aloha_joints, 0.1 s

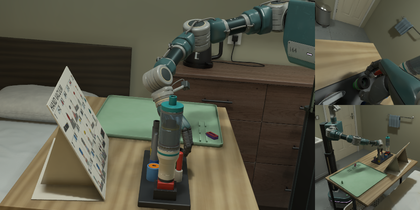R joints 78 12 -101 50 126 -58 -76, 608 61 83, 0 -2 -100, -16 99 -2, 46, tips 15 16 125, 24 77 125, 6 78 125, -10 41 64, -22 39 57. Torso joints 756. Base. Camera 1276 1102 615, -47 -83 -31, -88 47 7
[1.355, 0.204, -1.760, 0.874, 2.196, -1.005, -1.321, 0.48, 0.015, 0.016, 0.125, 0.024, 0.077, 0.125, 0.006, 0.078, 0.125, -0.010, 0.041, 0.064, -0.022, 0.039, 0.057, 0.756, 0.000, 0.000, 0.000]

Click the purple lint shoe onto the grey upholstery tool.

[1.440, 0.296, -1.816, 1.068, 2.192, -0.906, -1.138, 0.48, 0.015, 0.016, 0.125, 0.024, 0.077, 0.125, 0.006, 0.078, 0.125, -0.010, 0.041, 0.065, -0.022, 0.040, 0.058, 0.757, 0.000, 0.000, 0.000]
